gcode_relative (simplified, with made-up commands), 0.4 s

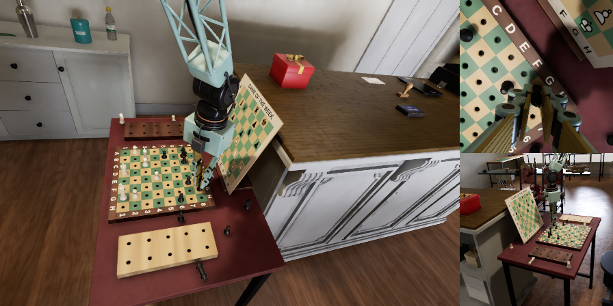R 501 -551 75, 0 0 -100, -70 -72 0, 14. Base. Camera 3 -395 662, 69 -32 -65, -27 -94 19

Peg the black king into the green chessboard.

G91 G1 X0.1 Y-0.5 Z-1.4 A0.0 B0.0 C0.0 S23.9
